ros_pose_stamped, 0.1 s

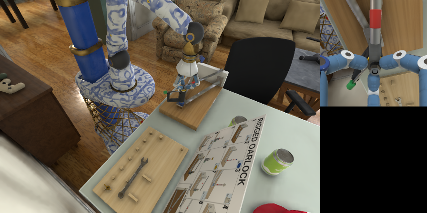R 430 5 915, -1 0 -100, 63 -78 -1, 20, tips 0 -18 133, 16 9 133, -15 9 132. Base. Camera 605 -555 1407, -32 60 -74, 87 49 2
pose: {position: {x: 0.4298, y: 0.0050, z: 0.9147}, orientation: {x: -0.943, y: -0.332, z: 0.005, w: 0.002}}
gripper: {position: 0.0201}
thumb: {thumb_x: 0.0000, thumb_y: -0.0181, thumb_z: 0.1325}
index: {index_x: 0.0157, index_y: 0.0089, index_z: 0.1326}
middle: {middle_x: -0.0155, middle_y: 0.0090, middle_z: 0.1323}
base: {forward: 0.0000, left: 0.0000, turn_left: 0.000}

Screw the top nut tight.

pose: {position: {x: 0.4297, y: 0.0044, z: 0.9142}, orientation: {x: -0.846, y: -0.534, z: 0.005, w: 0.006}}
gripper: {position: 0.0203}
thumb: {thumb_x: 0.0000, thumb_y: -0.0183, thumb_z: 0.1327}
index: {index_x: 0.0152, index_y: 0.0092, index_z: 0.1322}
middle: {middle_x: -0.0151, middle_y: 0.0086, middle_z: 0.1320}
base: {forward: 0.0002, left: -0.0001, turn_left: 0.000}
